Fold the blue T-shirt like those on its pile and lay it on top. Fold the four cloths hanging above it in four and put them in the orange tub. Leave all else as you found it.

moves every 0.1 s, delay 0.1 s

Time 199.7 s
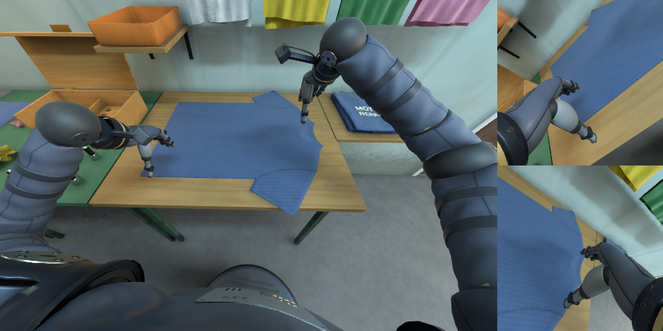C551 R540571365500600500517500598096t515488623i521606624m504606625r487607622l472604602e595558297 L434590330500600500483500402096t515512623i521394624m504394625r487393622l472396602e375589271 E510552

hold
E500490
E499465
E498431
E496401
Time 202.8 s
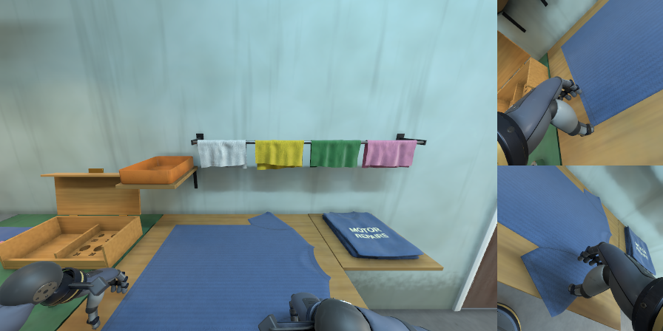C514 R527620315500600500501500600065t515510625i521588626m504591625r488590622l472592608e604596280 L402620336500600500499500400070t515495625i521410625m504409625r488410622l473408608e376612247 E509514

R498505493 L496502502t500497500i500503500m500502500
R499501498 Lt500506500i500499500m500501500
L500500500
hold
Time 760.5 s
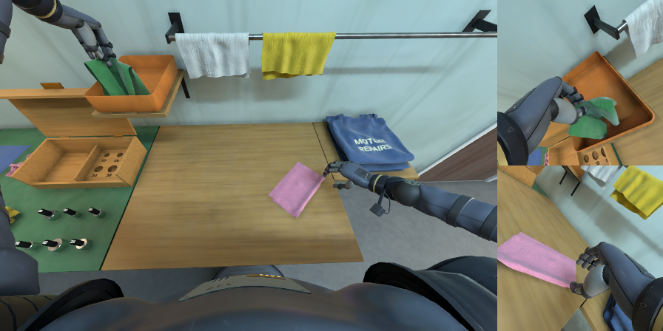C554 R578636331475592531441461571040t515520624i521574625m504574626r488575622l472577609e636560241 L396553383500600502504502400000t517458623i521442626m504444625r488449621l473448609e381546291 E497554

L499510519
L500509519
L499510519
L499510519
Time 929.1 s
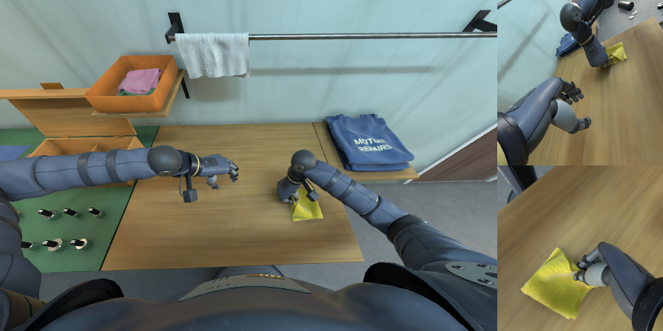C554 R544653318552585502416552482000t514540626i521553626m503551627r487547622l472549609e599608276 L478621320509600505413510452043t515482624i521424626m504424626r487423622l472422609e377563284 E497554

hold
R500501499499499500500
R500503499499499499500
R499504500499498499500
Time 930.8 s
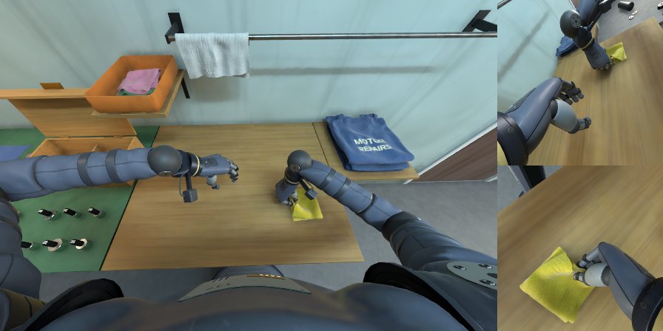C554 R543655318554584502419553475000t515540625i521556626m504555625r487555622l472557609e596608278 L478621320509600505413510452043t515482624i521424626m504424626r487423622l472422609e377563284 E497554

R497498500t500495499i500502499m500503500r501502500l500502500
R496499500t500487499i500511499m500511500r501509499l499510500
R495499500t500495500i500504500m500504500r500504500l500505500
R493500500t500492501i500508501m500508500r500509500l500508500
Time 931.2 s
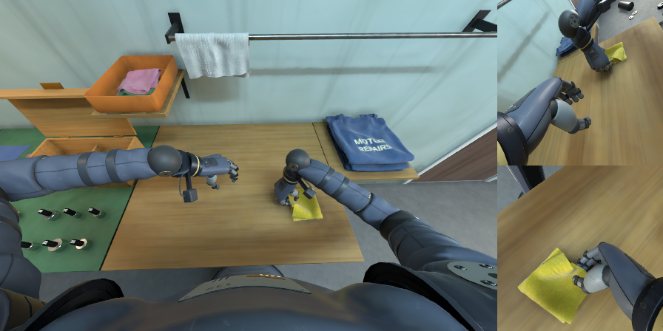C554 R542655318554584502419553475018t515530624i521563625m504563625r488562621l471565610e595608279 L478621320509600505413510452043t515482624i521424626m504424626r487423622l472422609e377563284 E497554

R492501500i500504501l501505500
R491501500
R490500499
R490499499
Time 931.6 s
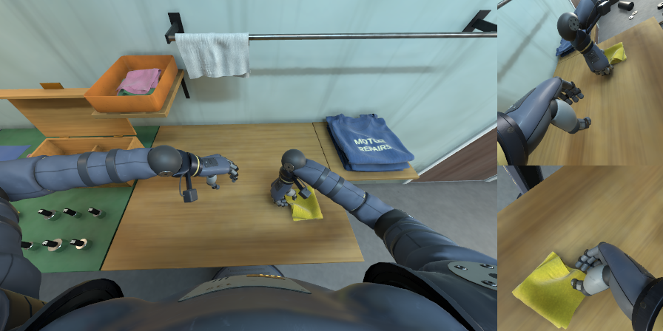C554 R538655318555584502419553475026t515526625i521567626m504567625r488568622l472569610e592610280 L478621320509600505413510452043t515482624i521424626m504424626r487423622l472422609e377563284 E497554

R491499500
R495499500
hold
hold
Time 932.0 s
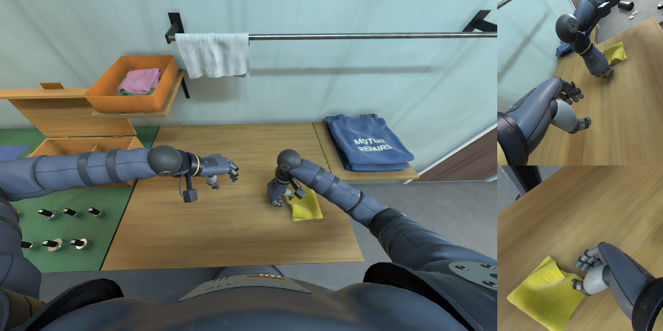C554 R536655318555584502419553475026t515526625i521567626m504567625r488568622l472569610e591610281 L478621320509600505413510452043t515482624i521424626m504424626r487423622l472422609e377563284 E497554

R498495501501501503500t500499500i500501500m500501500r500501500l500501500
R496490502502503506500t500498500i500502500m500502500r500502500l500503500
R497484503502505510500
R500478504502506514500t500497500i500502500m500502500r500502500l500503500
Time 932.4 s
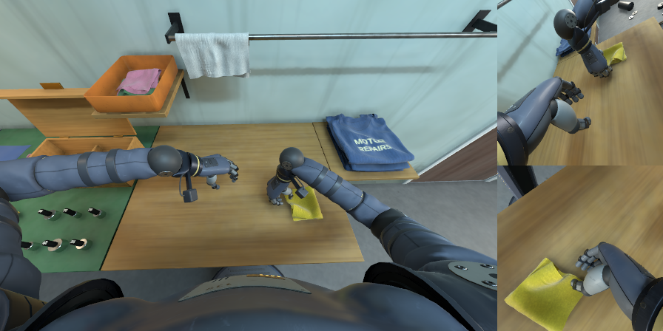C554 R534652318549587502415548478028t515525625i521569626m504569625r488569622l472571610e591610280 L478621320509600505413510452043t515482624i521424626m504424626r487423622l472422609e377563284 E497554

R506474504502506515500
R512473503502505515500i500502500m500502500r500502500l500502500
R518472503501505516500
R522471504500506516500t501498500i500502500m500502500r500502500
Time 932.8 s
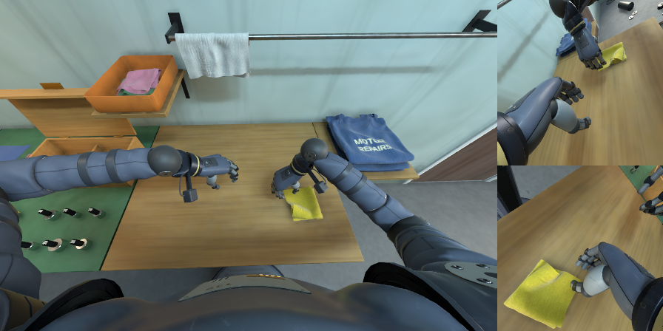C554 R538639320526597501404525488033t514523625i521571626m504571625r488572622l472574610e602606273 L478621320509600505413510452043t515482624i521424626m504424626r487423622l472422609e377563284 E497554

R527471505501508514500l500501500
R531472506501509513500
R535476507500509510500
R537480508500510508500
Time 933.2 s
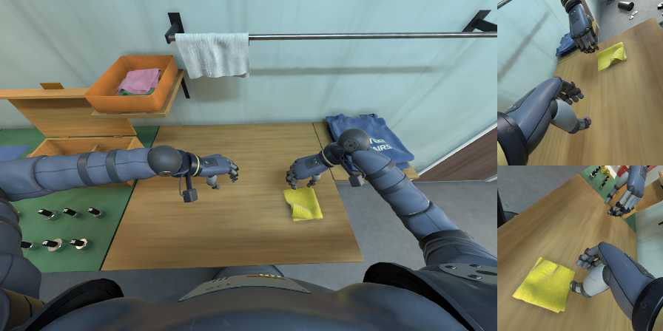C554 R548629322508600501400508499036t515521625i521572626m504572625r488573622l472575610e611602266 L478621320509600505413510452043t515482624i521424626m504424626r487423622l472422609e377563284 E497554

R538484509500511506500
R539486510500511505500
R540487510500511504500
R540488511500512504500
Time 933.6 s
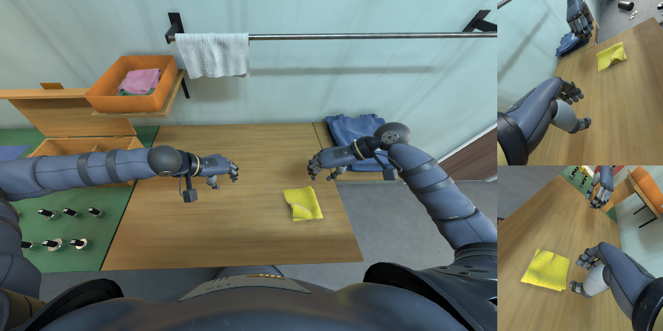C554 R564621326499600501401499515036t515521625i521572626m504572625r488573622l472575610e620594258 L478621320509600505413510452043t515482624i521424626m504424626r487423622l472422609e377563284 E497554

R539489512500512504500e508492488
R538489513500512504500e506494491
R537488515500513503500e505494494
R536487517500515504500
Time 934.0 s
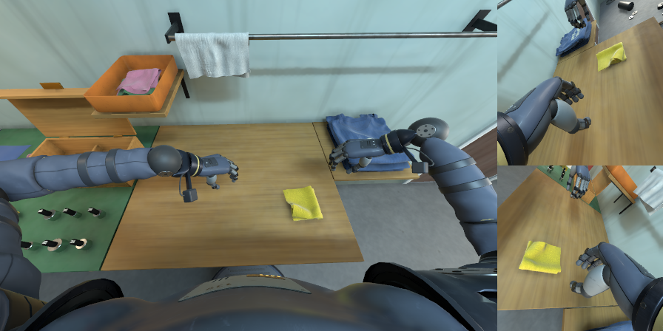C554 R581616332492600501406492533036t515521625i521572626m504572625r488573622l472575610e624590252 L478621320509600505413510452043t515482624i521424626m504424626r487423622l472422609e377563284 E497554

R533487521501515504500
R529487526501515504500
R525488531501515504500
R522490533501515504500
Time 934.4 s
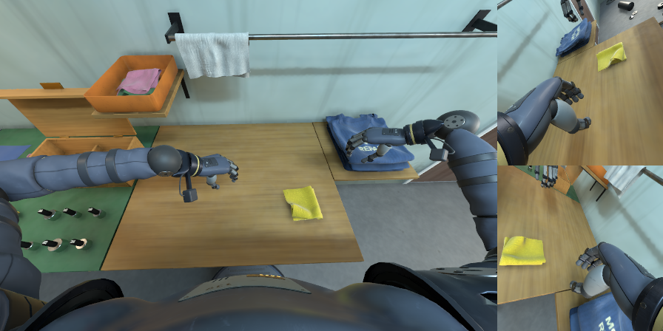C554 R595610342486599505416486553036t515521625i521572626m504572625r488573622l472575610e625588254 L478621320509600505413510452043t515482624i521424626m504424626r487423622l472422609e377563284 E497554

R518492532502514503500
R514492528502512502500
R510494521501509501500
R506496515501506501500
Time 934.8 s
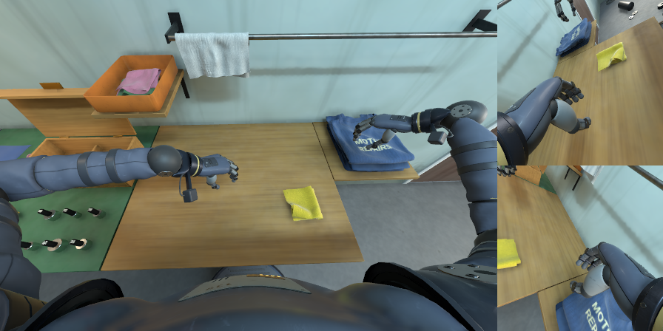C554 R603607356483598510430481569036t515521625i521572626m504572625r488573622l472575610e624586262 L478621320509600505413510452043t515482624i521424626m504424626r487423622l472422609e377563284 E497554

hold
R500499502
R500500500
hold
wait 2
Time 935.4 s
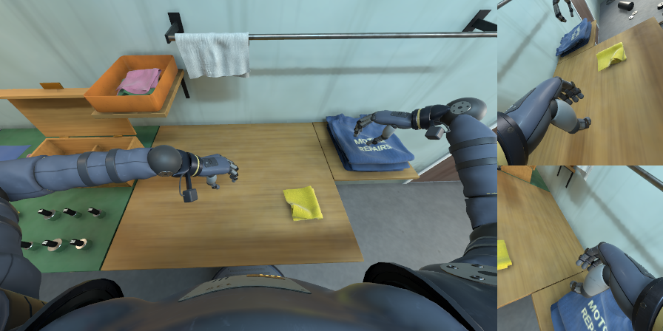C554 R603606358483598511431480570036t515521625i521572626m504572625r488573622l472575610e623586263 L478621320509600505413510452043t515482624i521424626m504424626r487423622l472422609e377563284 E497554

B500500495
B500500481
R501500499 L501500500 B500500464
B500500455
B500500459
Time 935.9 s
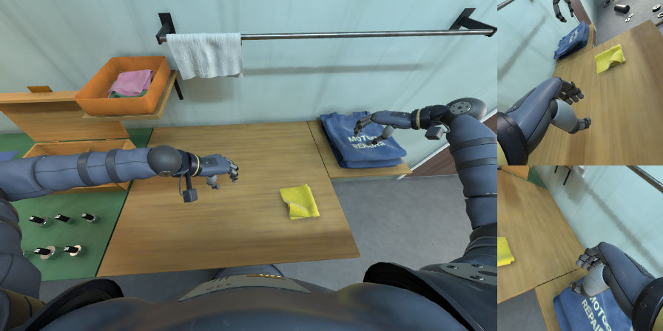C554 R604606358483598511431481570036t515521625i521572626m504572625r488573622l472575610e624586263 L478621320509599505413510452043t515482624i521424626m504424626r487423622l472422609e377563284 E497554

B500500475
hold
R496498501 L497500500
R497499501
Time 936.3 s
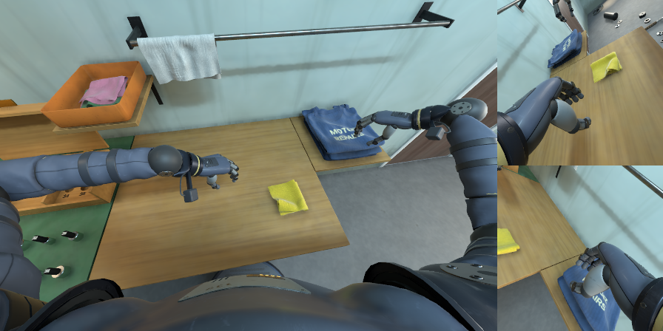C554 R603607358483598511432480570036t515521625i521572626m504572625r488573622l472575610e623586263 L478621320508600505413510452043t515482624i521424626m504424626r487423622l472422609e377563284 E497554

hold
hold
hold
hold
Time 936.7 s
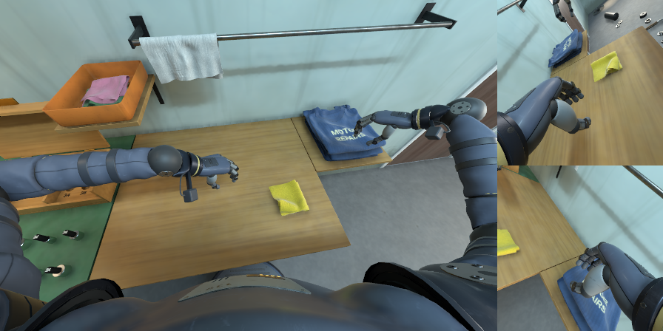C554 R603606358483598511431480570036t515521625i521572626m504572625r488573622l472575610e623586263 L478621320509600505413510452043t515482624i521424626m504424626r487423622l472422609e377563284 E497554

hold
L504503499501502498500
L510506498502504495500
L516510498504507492500
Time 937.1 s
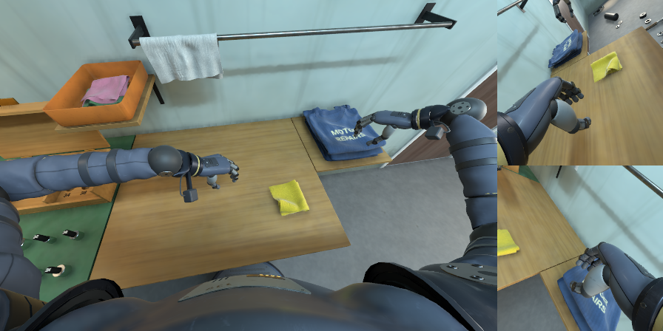C554 R603606358483598511431480570036t515521625i521572626m504572625r488573622l472575610e624586263 L479622320510599505412511453043t515482624i521424626m504424626r487423622l472422609e377564284 E497554

L520514497505509489500
L522515496504509488500
L523515497504509489500
L523516497504509489500
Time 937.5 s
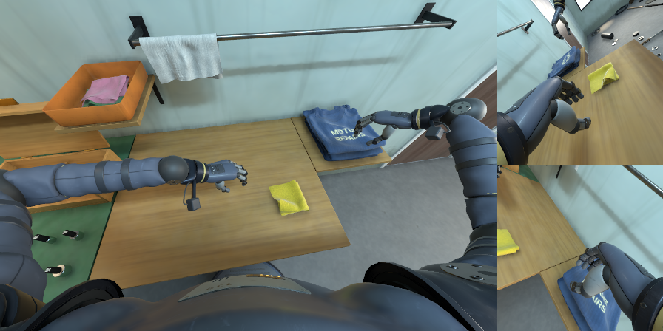C554 R603606358483598511431480570036t515521625i521572626m504572625r488573622l472575610e624586263 L489628319527596509410529466043t515482624i521424626m504424626r487423622l472422609e380571285 E497554

L523516496504509489500
L523516496503509489500
L524515496503508490500
L523515497502507490500
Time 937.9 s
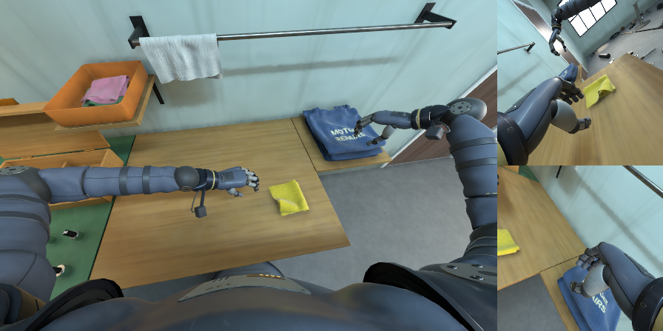C554 R603606358483598511431480570036t515521625i521572626m504572625r488573622l472575610e623586263 L499634317541591509412543479043t515482624i521424626m504424626r487423622l472422609e385572290 E497554

L523516496502507490500
L523515497502507491500
L524516495501507492500
L523516495501507492500
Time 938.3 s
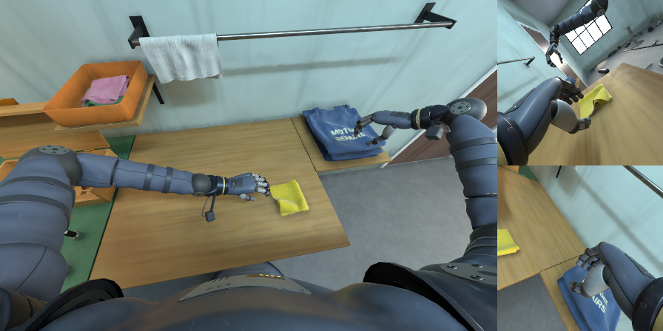C554 R603606358483598511431480570036t515521625i521572626m504572625r488573622l472575610e623586263 L509640316555583507417555490043t515482624i521424626m504424626r487423622l472422609e397570301 E497554

L523516495500507492500
L521514495500506493500
L518512496500504494500
L514509497500503495500
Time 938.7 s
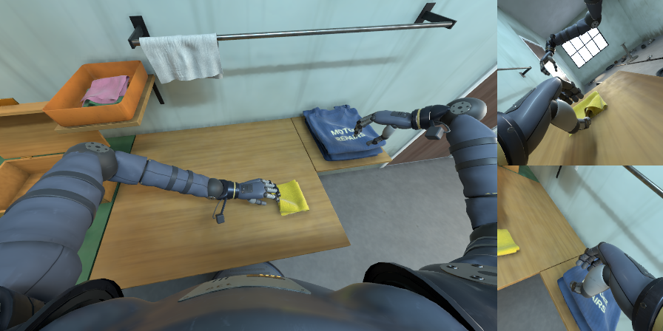C554 R603606358483598511431480570036t515521625i521572626m504572625r488573622l472575610e623586263 L519647314565576501424565498043t515482624i521424626m504424626r487423622l472422609e411575306 E497554

L509506498500502497500
L504503499500501499500
L501501500
hold
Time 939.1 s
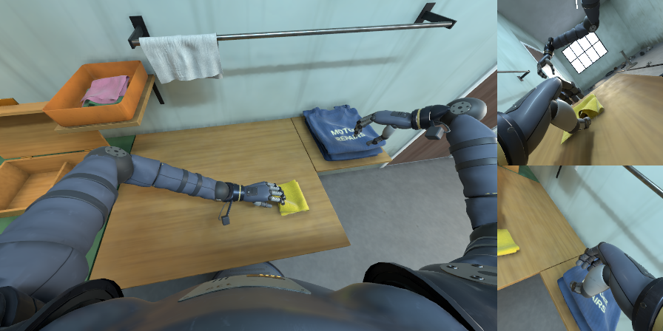C554 R603606358483598511431480570036t515521625i521572626m504572625r488573622l472575610e623586263 L524650313568573499427568501043t515482624i521424626m504424626r487423622l472422609e416579307 E497554

hold
L501500500
L503501500
L505502499
L506502499
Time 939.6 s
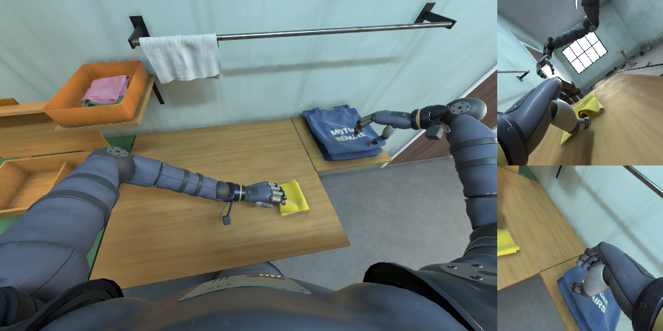C554 R603606358483598511431480570036t515521625i521572626m504572625r488573622l472575610e623586263 L525650313568573499427568501043t515482624i521424626m504424626r487423622l472422609e417579307 E497554

L506502500
L507502500
L507502500
L507502500
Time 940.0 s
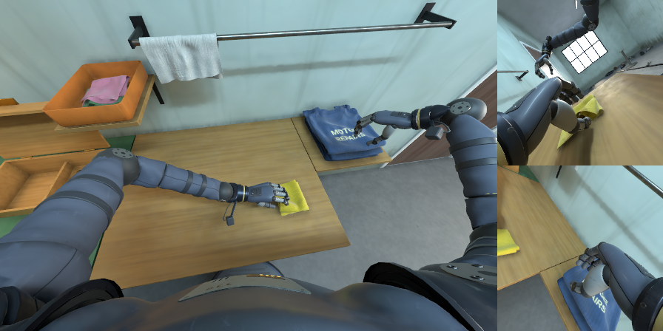C554 R603606358483598511431480570036t515521625i521572626m504572625r488573622l472575610e623586263 L528651313568573499427568501043t515482624i521424626m504424626r487423622l472422609e419581307 E497554

L507501500
L507501499
L507501500
L507501500
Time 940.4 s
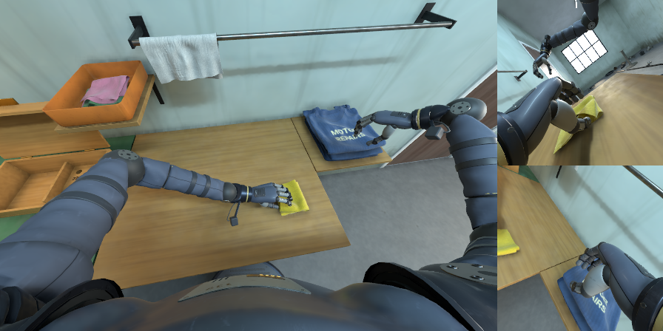C554 R603606358483598511431480570036t515521625i521572626m504572625r488573622l472575610e623586263 L531652312568573499427568501043t515482624i521424626m504424626r487423622l472422609e422582307 E497554

L507500500
L507500499
L507500500
L507500500
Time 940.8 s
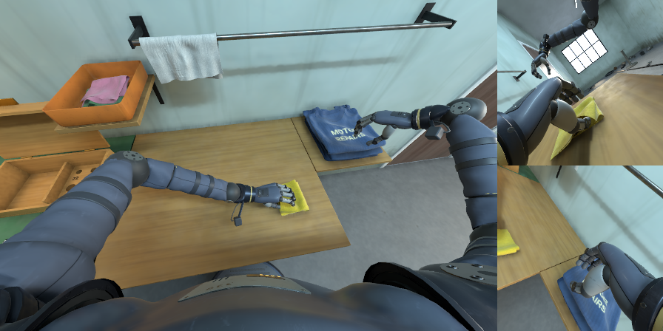C554 R603606358483598511431480570036t515521625i521572626m504572625r488573622l472575610e623586263 L534652312568573499427568501043t515482624i521424626m504424626r487423622l472422609e424583307 E497554

L505499498e500506497
L504498495e496508495
L502497494
L501497494
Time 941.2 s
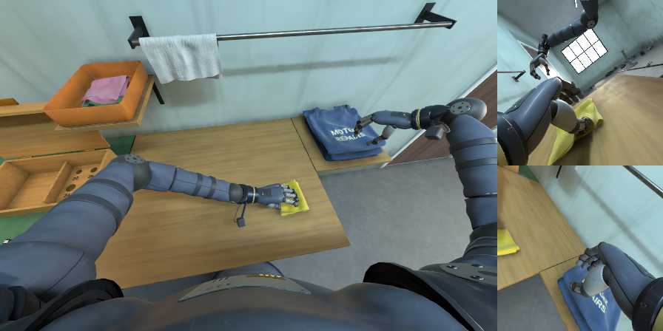C554 R603607358483598511431480570036t515521625i521572626m504572625r488573622l472575610e623586263 L536651311568573499427568501043t515482624i521424626m504424626r487423622l472422609e424585306 E497554

L501497494
L501497494
L500498493
L500499492
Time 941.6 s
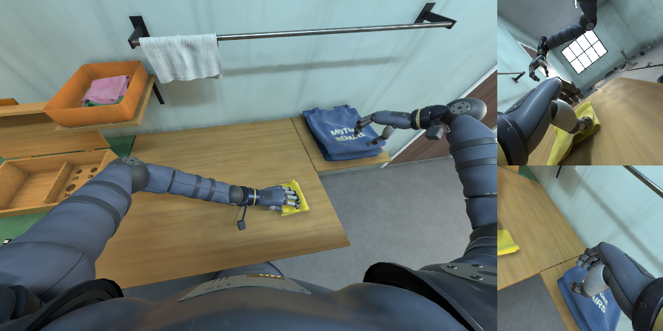C554 R603607358483598511431480570036t515521625i521572626m504572625r488573622l472575610e623586263 L537650309568573499427568501043t515482624i521424626m504424626r487423622l472422609e422586305 E497554

L500499493
L500499494
L500500496
L500501497
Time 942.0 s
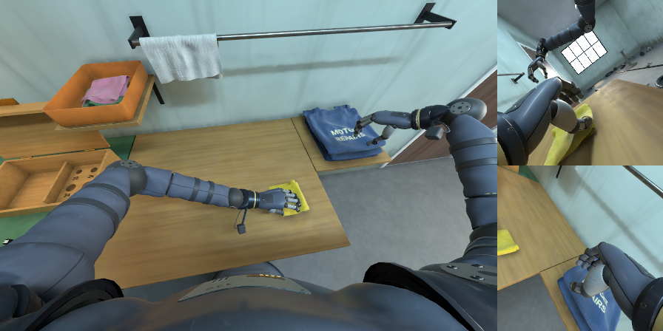C554 R603606358483598511431480570036t515521625i521572626m504572625r488573622l472575610e623586263 L537650306568573499427568501043t515482624i521424626m504424626r487423622l472422609e421588304 E497554

hold
hold
hold
L496499500
L490498500
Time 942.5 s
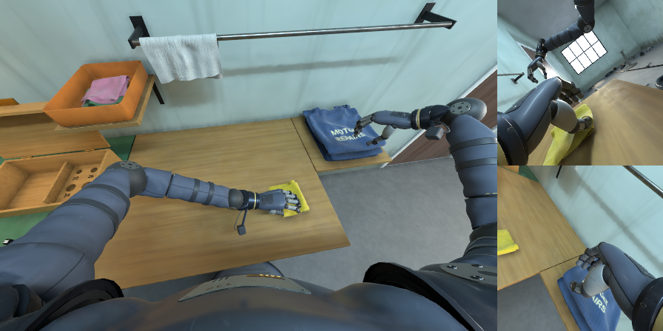C554 R603607358483598511431480570036t515521625i521572626m504572625r488573622l472575610e623586263 L537650305568573499427568501043t515482624i521424626m504424626r487423622l472422609e421588304 E497554

L484497499
L482495499t500499500i500501500m500501500r500503500l500503500
L487491503500499503500t500494499i500503499m500502499r500507500l500506500
L494487506500498506500t500497500i500503500m500503500r500502500l500502500
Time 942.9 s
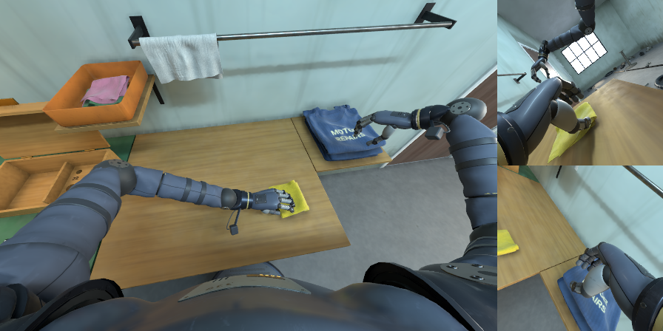C554 R603606358483598511431480570036t515521625i521572626m504572625r488573622l472575610e624586263 L530648306567574500426567500041t515481624i521425625m504425626r487426622l472425609e414585303 E497554

L502486509500496510500t500496500i500502500m500502500r500504500l500504500
L507488510499495514500t500500501i500501500m500502500r500499500l500499500
L509490510499495515500t500497500i500502500
L510492511499496515500t500501500i500499500r500499500l500499500
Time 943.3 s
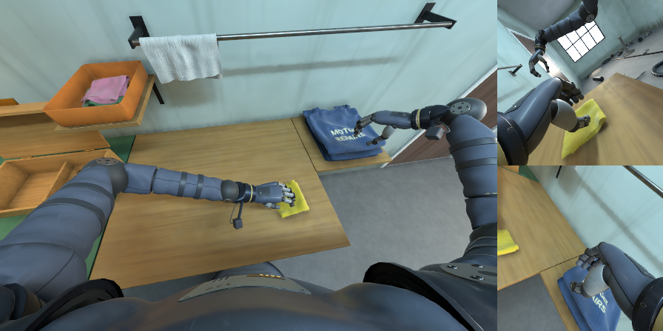C554 R603607358483598511431480570036t515521625i521572626m504572625r488573622l472575610e623586263 L531643310552585503415552495036t515478625i521427625m504427625r487428622l472426609e412585302 E497554

L512495513499496515500t500500499i500501500m500501500e514513499
L515497514499496515500t499500500i500499500m501500500r500501500l500501500
L516500514499497514500t500495500i500503500m500501500
L517500515499497512500t500499500m500502500r500501500l500501500
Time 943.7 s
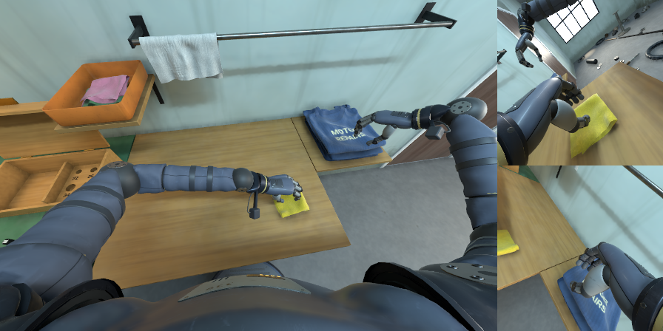C554 R603606358483598511431480570036t515521625i521572626m504572625r488573622l472575610e623586263 L536641315534594503407534490035t515478624i521427625m504428625r487428622l472426609e418588303 E497555

L518500514499497511500t500497500i500502500
L518500514499498511500t500501500i500501500r500501500l500501500
L519501513499498511500m500501500l500501500
L519502513499498511500t500501500i500499500r500502500l500502500
